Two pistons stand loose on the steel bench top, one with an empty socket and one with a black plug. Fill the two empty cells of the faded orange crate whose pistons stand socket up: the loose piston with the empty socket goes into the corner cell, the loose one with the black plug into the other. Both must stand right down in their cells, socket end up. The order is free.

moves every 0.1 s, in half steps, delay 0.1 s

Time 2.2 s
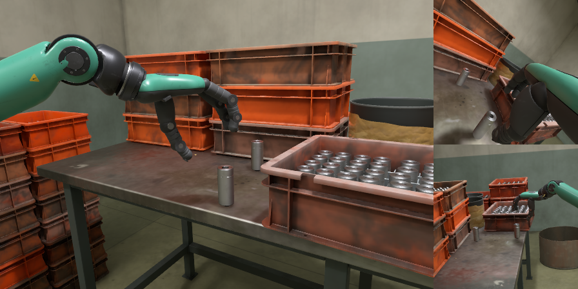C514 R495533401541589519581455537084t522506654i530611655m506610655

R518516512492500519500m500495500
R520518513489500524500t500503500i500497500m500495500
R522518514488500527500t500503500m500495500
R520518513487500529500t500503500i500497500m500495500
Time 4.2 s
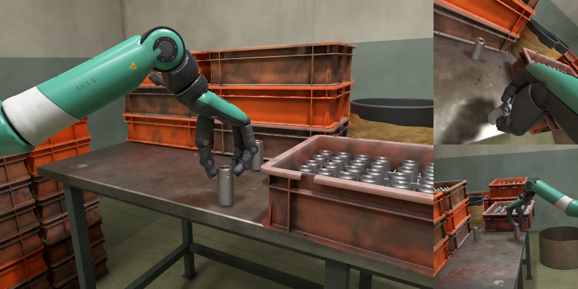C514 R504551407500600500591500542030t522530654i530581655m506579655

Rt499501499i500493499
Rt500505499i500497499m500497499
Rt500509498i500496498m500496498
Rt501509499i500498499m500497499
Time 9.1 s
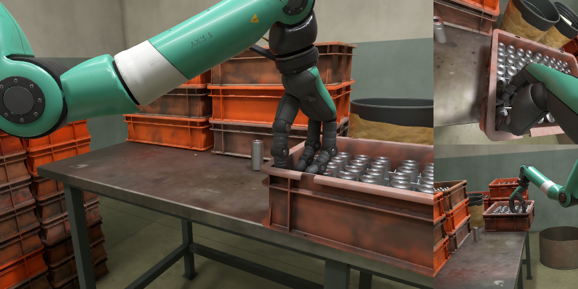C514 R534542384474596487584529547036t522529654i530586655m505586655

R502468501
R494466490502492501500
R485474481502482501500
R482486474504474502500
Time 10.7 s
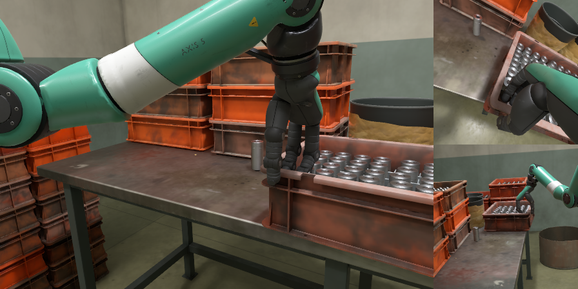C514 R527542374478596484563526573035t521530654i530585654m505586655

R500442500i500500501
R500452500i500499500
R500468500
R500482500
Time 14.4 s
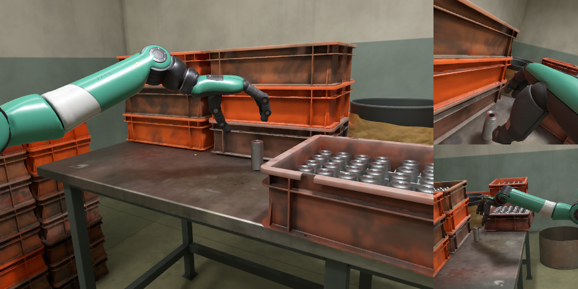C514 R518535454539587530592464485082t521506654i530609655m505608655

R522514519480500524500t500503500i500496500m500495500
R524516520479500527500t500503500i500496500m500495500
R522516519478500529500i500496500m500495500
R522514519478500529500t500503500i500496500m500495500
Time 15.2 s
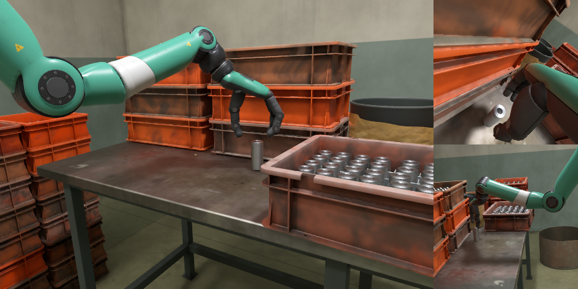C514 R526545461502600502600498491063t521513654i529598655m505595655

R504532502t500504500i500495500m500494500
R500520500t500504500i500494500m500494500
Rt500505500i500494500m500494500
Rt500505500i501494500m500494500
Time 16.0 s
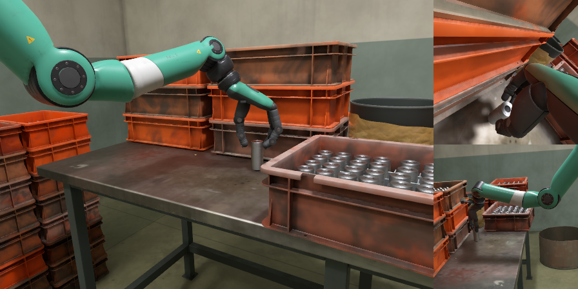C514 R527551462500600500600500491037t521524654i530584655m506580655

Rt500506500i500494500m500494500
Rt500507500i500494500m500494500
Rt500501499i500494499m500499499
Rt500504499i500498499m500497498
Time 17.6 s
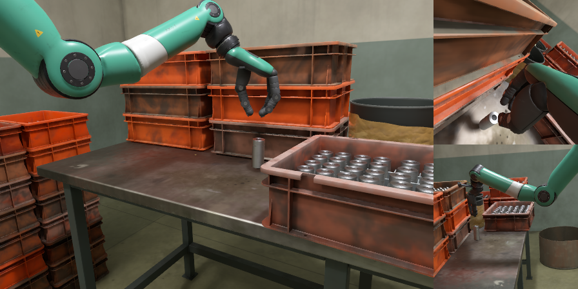C514 R527523460500600501599500484013t522538652i529572654m506571653

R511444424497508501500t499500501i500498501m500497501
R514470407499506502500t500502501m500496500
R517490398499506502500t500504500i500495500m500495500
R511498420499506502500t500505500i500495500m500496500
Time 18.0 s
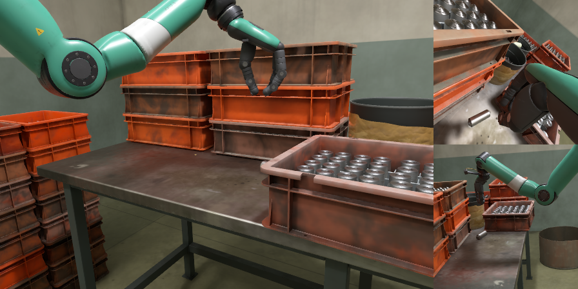C514 R529513443500600500598500479009t522539653i530570655m506567654

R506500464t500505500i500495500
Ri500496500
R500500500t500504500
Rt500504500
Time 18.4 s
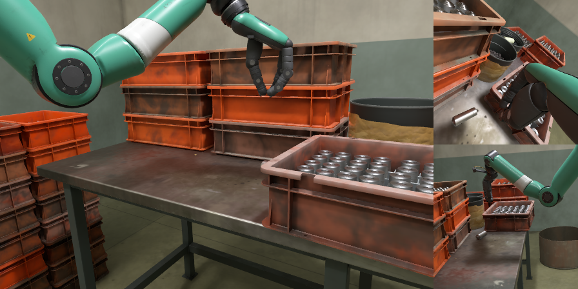C514 R530513435500600500597500477000t522545653i530565655m506564654

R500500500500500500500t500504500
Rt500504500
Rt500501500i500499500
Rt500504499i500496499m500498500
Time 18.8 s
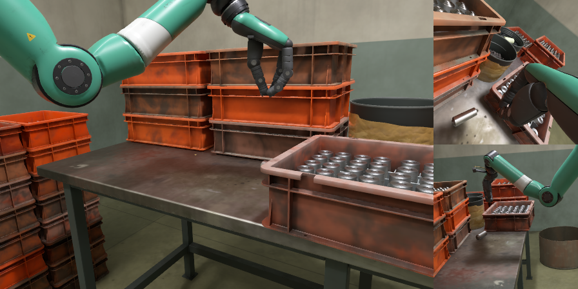C514 R530513435500600500597500477000t522548653i530565655m506564654

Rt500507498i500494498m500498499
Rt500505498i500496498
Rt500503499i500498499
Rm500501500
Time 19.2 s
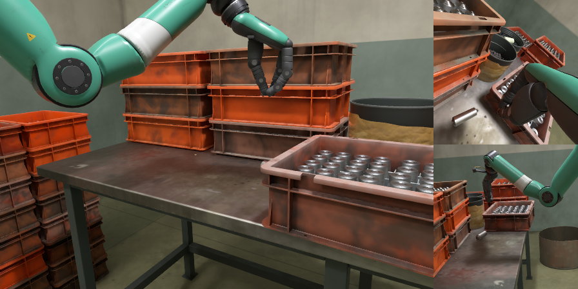C514 R530513435500600500597500477000t521550653i530564655m506562654

hold
hold
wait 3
Rt501502499i500499499
Rt500492502i500511503m500496496
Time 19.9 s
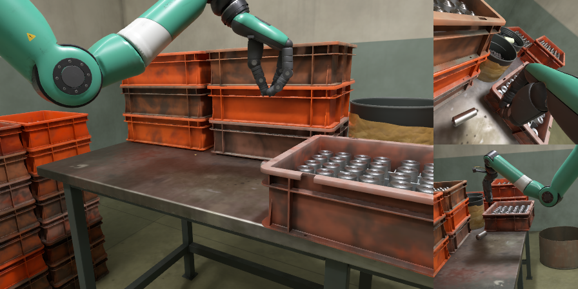C514 R530513435500600500597500477000t521549653i530565655m506563654

Rt500478504i498531505m502486477
Rt500454503i496548502m502486455
Rt500450498i494545497m502495453
Rt501466497i494528496m500505466
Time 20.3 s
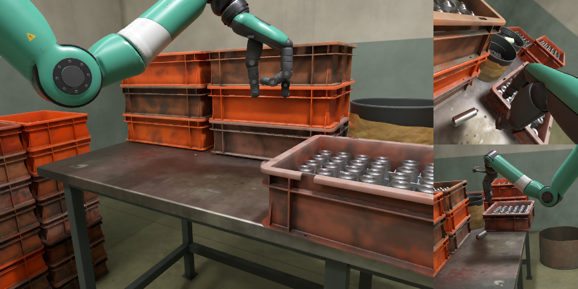C514 R530513435500600500597500477051t521508657i526611658m508548609

Rt500478495i495518495m500505485
Rm500503494
hold
Ri500503499
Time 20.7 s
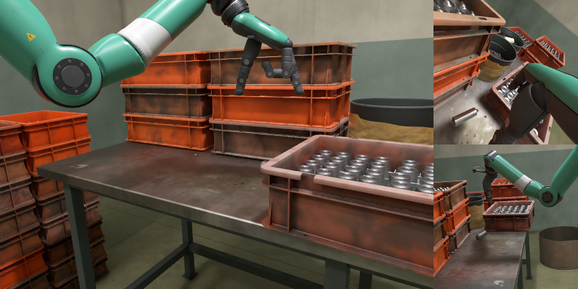C514 R530513435500600500597500477084t521487652i521628653m508554593

hold
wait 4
R504504505500492500500t500507502i500498501
R510510507500484500500t500513502i500493502
R513518509500476500500t500516501i500489501
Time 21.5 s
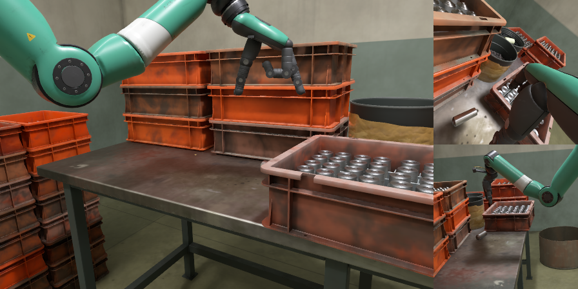C514 R531514436500600500598500481081t521490653i522628653m508554593

R515522510500468500500t500512500i500489501
R516524513501464498500t500509500i500488500
R515526510503464499500t500511500i500488500
R513530509502464501500t500512500i500488500
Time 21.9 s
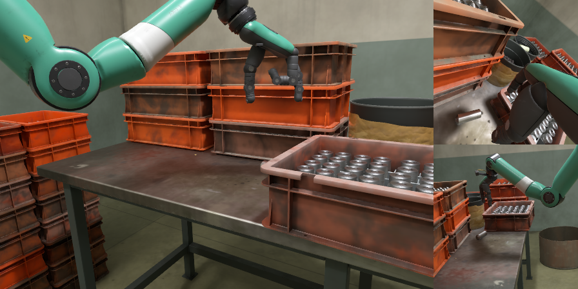C514 R534519438500600500600500505057t521506654i522612655m508554593

R513532509500462500500t500504500i500496500
R513532509501462498500t500502500i500497500m500500498
R513536509503462499500t500499500i500498500m500500499
R513540509503462499500t500503500i500495500
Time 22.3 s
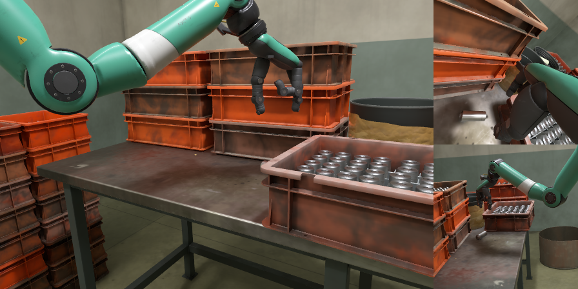C514 R537526440500600499594500533045t521514654i522604655m508554592

R514546512501464498500t500499500i500499500m500500501
R515552510500466500500t500504500i500496500m500500499
R515554510502468501500t500501500i500498500m500500501
R513548509503476499500
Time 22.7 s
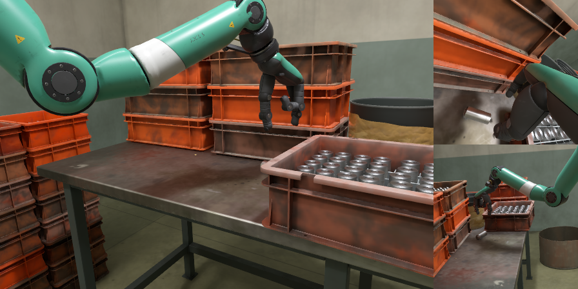C514 R541536443500600499582501557041t521515654i522600655m508554592

R510538507501484498500t500505500i500494500m500500498
R504520505t500501500i500498500m501500500
R502506501i500501500m500500501
hold
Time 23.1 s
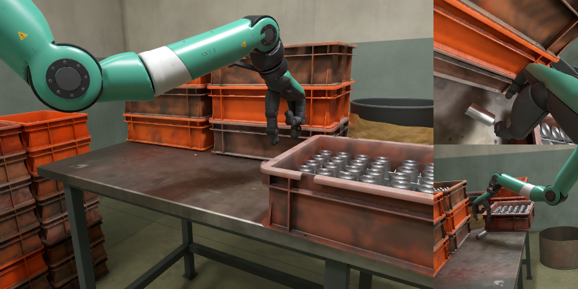C514 R542543444500600500576500565037t522518654i522596655m509554592

hold
R500516500
R500536500
R498558499
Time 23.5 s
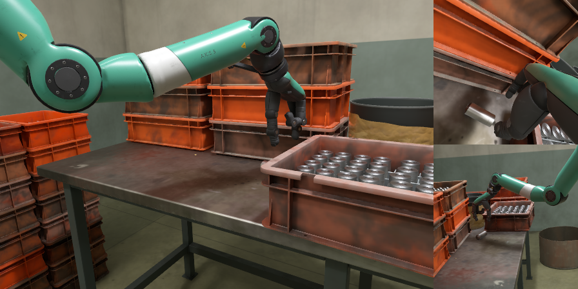C514 R542546444500600500576500565039t522517654i522599655m508554593

R498572499
R498570499
R500558500
R500542500
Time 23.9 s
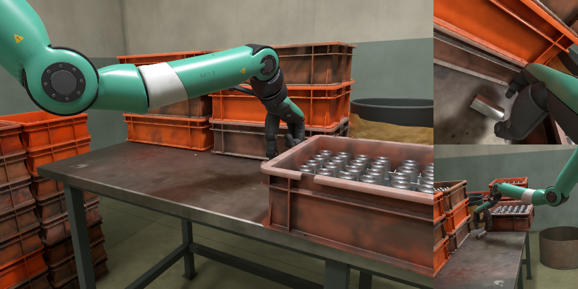C514 R542560444500600500576500565039t522517654i522599655m508554593

R500530500500502500500
R500514500
hold
hold
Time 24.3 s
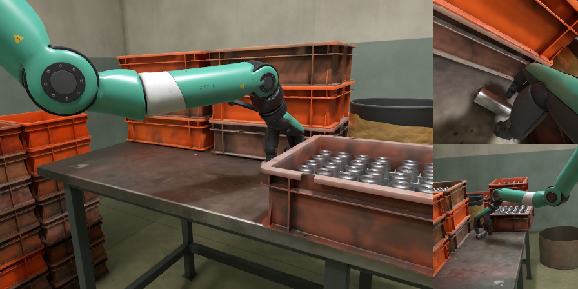C514 R542566444500600500577500564039t522517654i522599655m508554593

Rt500503500i500497500
Rt500505500i500495500
hold
Rt500504500i500495500
Rt500504500i500495500
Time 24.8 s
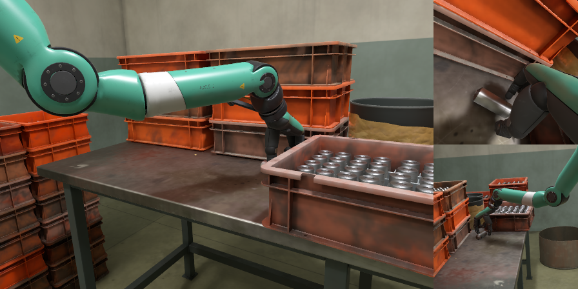C514 R542566444500600500577500564033t522521654i522595655m508554593

Rt500504500i500495500
Rt500504500i500495500
Rt500505500i501495500
Rt500505500i501495500
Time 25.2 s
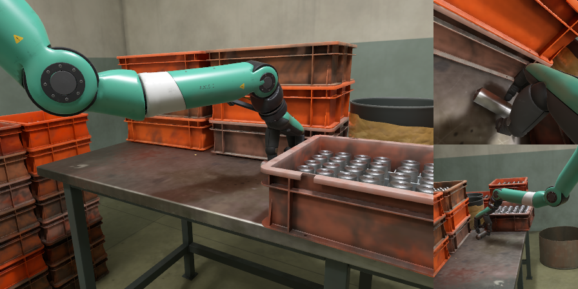C514 R542566444500600500577500564025t521526654i522589655m508554593

Rt500505500i501495500
Rt500505500i500495500
Rt500505500i500495500
Rt500502500i500495500
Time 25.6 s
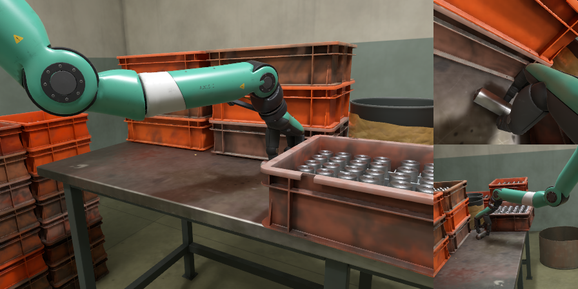C514 R542566444500600500577500564017t522531654i523583655m508554593

Rt500503499i500497499m500500499
Rt501507498i501494498m500500497
Rt501511497i501492497m500499496
Rm500500496
Ri501491498m500500496
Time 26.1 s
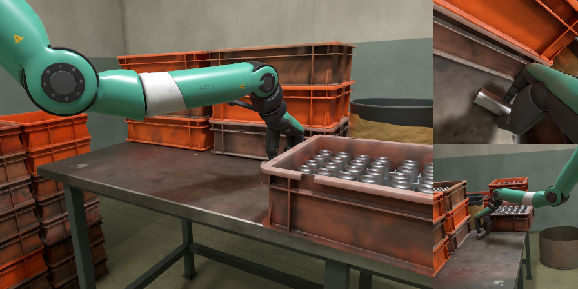C514 R542566444500600500577500564014t522533653i523582654m508554590

Rm500500496
Rm500500496
hold
Rm500500496
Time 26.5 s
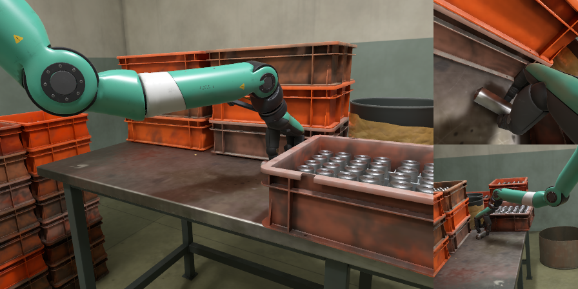C514 R542566444500600500577500564014t522533653i523582655m509554585

hold
Rm500500496
hold
Rt500509498m500501498
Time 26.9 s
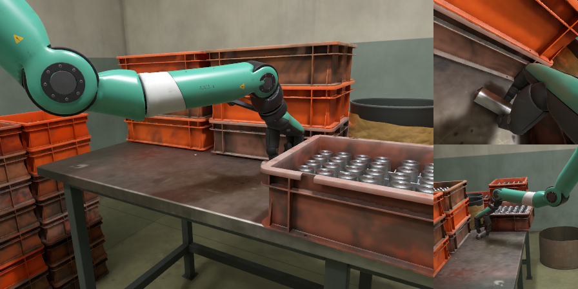C514 R542566444500600500577500564014t522533653i523582655m509554581

hold
hold
R500488500504500505500
R499476502511500508500
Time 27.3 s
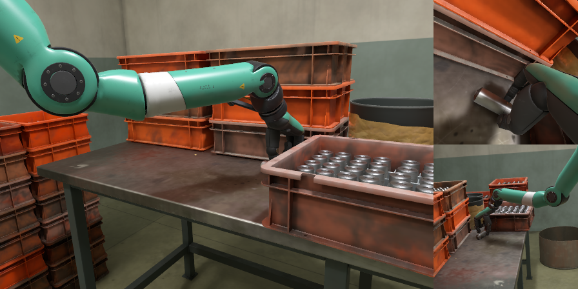C514 R542566444500600500577500564015t521533653i523582655m509555579

R499468502517500514500
R496468503522500519500
R495468504524500522500
R495470504526500523500
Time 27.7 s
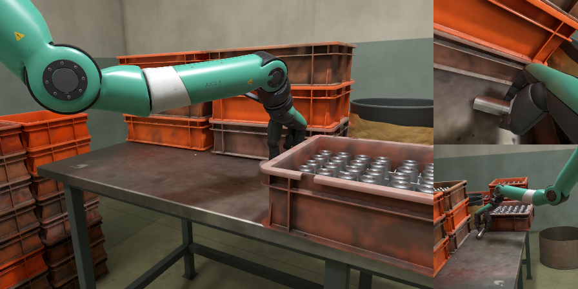C514 R541559445488598514577500564015t521533653i523582655m509555579

R493472508526500523500
R492476511526500523500
R488478514525500520500
R488478514524500520500
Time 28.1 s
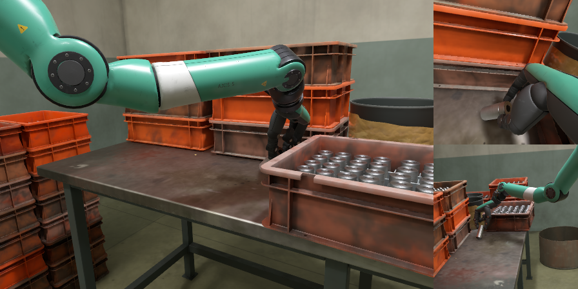C514 R539553448472590532577500564015t521533653i523582655m509555579

R488484514517500514500
R491488513511500508500
R492494507506500506500
hold
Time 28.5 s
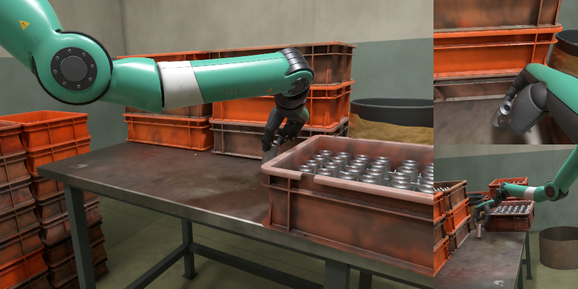C514 R536550452465583542577500564015t521533653i523582655m509555579

hold
R497500494495500497500
R492498489490500493500t502509499m500501499
R489496487484500487500
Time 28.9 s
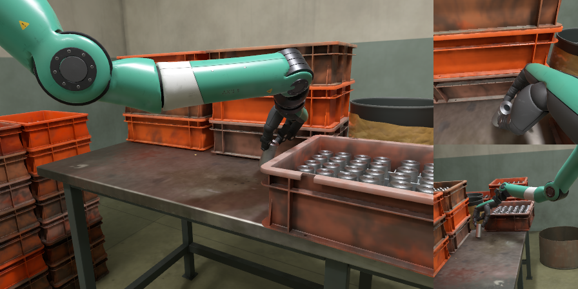C514 R535550451465585541577500564015t521533653i523582655m509555579

R490496485480500482500
R488496484476498480500
R488496484475498480500
R488496484476500480500
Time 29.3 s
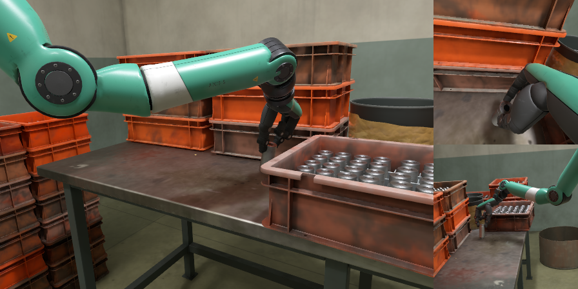C514 R533550447477594527576500565015t521533654i523582655m509556578

R487496486478500481500
R489496487484500487500
R491498491490500493500
R497500494496500495500
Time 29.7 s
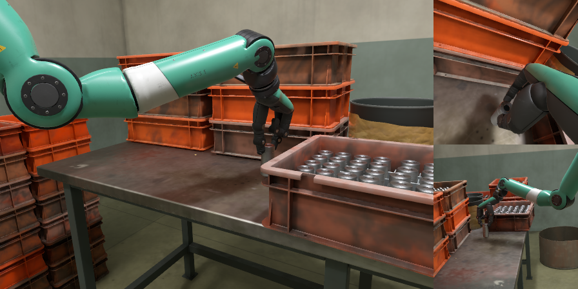C514 R531549443489598513577500564015t521533654i523582655m509556578

hold
hold
hold
R500498500496500498500
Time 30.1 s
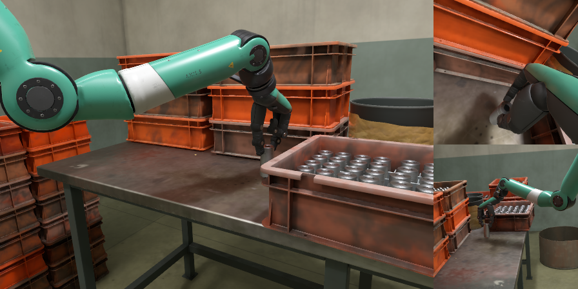C514 R531550443490599512577500564015t521533654i523582655m509556578

R499500502493500496500
R499504502
R500506500497500496500
R500504500
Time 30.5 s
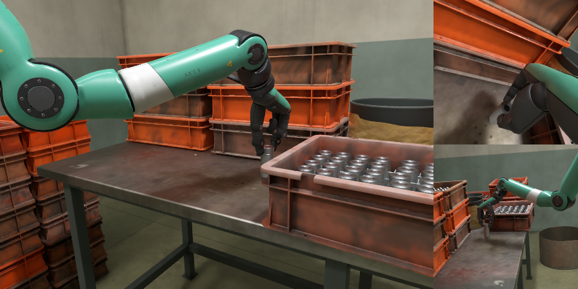C514 R531550443492599509577500564015t521533654i523582655m509556578

hold
hold
R500500500t501507498i501493498
Rt500502500i500498500
Rt500499500i500501500
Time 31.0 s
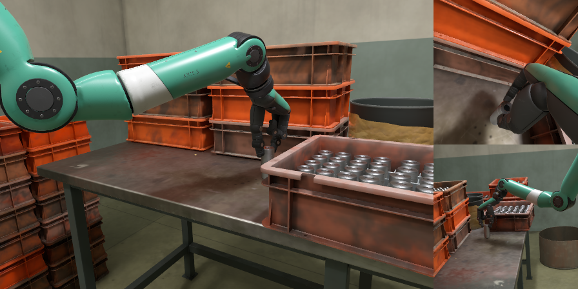C514 R531551443493599508577500564017t521532654i523583655m509556578

Rt500499500i500501500
Rt500498500i500502500
Rt500498500i500502500
Rt500494500i499505500m500499502
Rt501490500i499510500m500499507
Rt500490500i499510500
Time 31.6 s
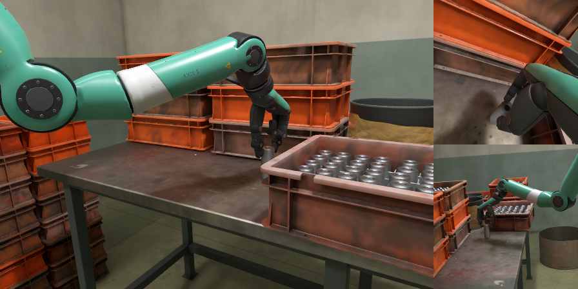C514 R531551443493599508577500564026t521526654i522590655m509555581

Rm500500507
Rm500500507
Rm500499506
Rm500499504
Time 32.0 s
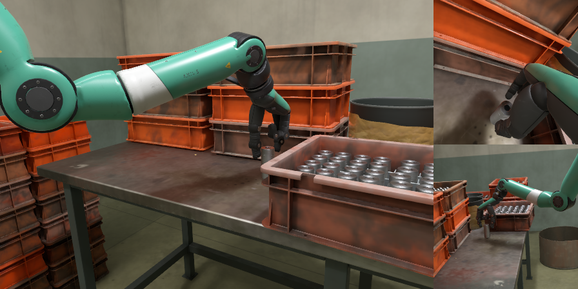C514 R531551443493599508577500564035t521520654i521596655m509555591

Rm500500502
hold
hold
R500486500
R501470498
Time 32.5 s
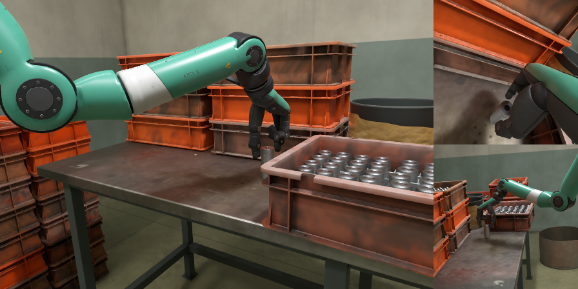C514 R531550443493599509577500564036t521519654i521596655m509554592

R501452498
R501440498
R501436498
R503442499
